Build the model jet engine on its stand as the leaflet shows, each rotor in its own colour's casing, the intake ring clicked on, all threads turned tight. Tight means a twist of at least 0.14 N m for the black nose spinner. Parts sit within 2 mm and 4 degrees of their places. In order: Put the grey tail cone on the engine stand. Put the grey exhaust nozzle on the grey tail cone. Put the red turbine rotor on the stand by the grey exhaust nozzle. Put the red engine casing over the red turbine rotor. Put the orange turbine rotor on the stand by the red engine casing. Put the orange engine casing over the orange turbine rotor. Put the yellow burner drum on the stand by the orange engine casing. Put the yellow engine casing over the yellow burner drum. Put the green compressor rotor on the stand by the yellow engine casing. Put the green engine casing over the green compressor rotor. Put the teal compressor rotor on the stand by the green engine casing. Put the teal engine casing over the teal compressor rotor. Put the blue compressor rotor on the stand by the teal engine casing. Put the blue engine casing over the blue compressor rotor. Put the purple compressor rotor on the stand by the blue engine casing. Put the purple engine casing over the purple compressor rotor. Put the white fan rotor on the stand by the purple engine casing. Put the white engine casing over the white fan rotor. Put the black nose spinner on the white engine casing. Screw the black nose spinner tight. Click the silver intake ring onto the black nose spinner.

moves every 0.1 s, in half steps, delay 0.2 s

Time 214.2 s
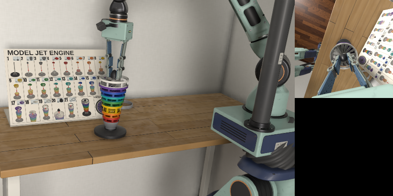C518 R477580558500600500412500548026e559484547

R500500500500606500500
R502500499501606502500
R502500499501604502500
R502500499500604500500
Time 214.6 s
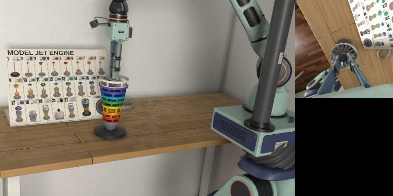C518 R477581558500600500475500597026e559484542

R502500499500606500500
R502500499501606502500
R501500498501600502500e497502476
R501500498498574501500
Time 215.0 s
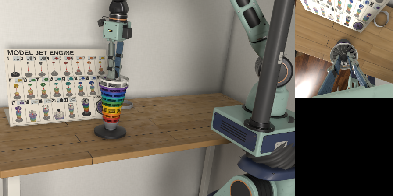C518 R477581559500600500552500585026e558484539

R501498498498550501500
R501498498500538500500
R501498498501536502500
R501498498499534502500
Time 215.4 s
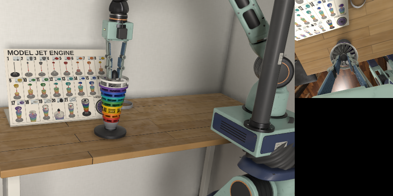C518 R477581559500600500589500546026e557484535

R500500500498540501500
R500500500498564501500
R501498498501590502500
R501498498501602502500
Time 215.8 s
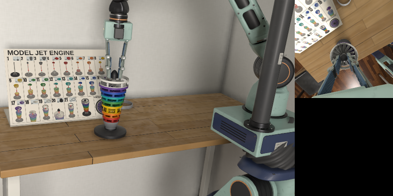C518 R477581559500600500599500515026e557484534

R501498498499604502500
R500500500499606502500e494504473
R500498500501608502500
R499498498501606502500
